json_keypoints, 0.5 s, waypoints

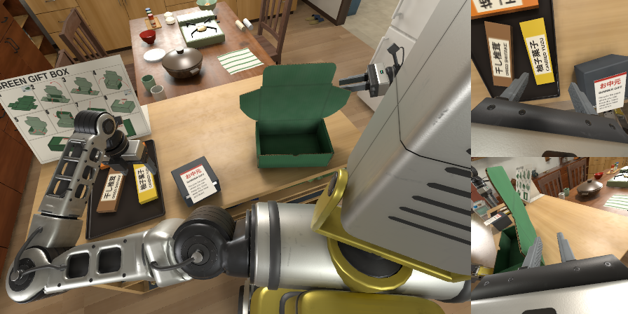R 598 -143 184, 16 93 -34, 98 -17 -2, 30. L 283 492 119, 6 -2 -100, 4 -100 3, 80. Base. Camera -43 149 662, 58 8 -81, 7 -100 -5
{"right": {"points": [579.2, -254.5, 224.8, 573.0, -138.7, 184.9, 622.7, -147.5, 183.8]}, "left": {"points": [276.3, 494.3, 239.0, 285.7, 441.7, 120.6, 281.3, 541.5, 118.0]}, "base": [0.0, 0.0, 0.000]}

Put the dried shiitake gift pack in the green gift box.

{"right": {"points": [579.1, -254.5, 224.5, 572.9, -138.8, 184.5, 622.6, -147.5, 183.4]}, "left": {"points": [277.1, 611.5, 216.1, 284.3, 561.7, 96.2, 272.2, 660.9, 95.9]}}
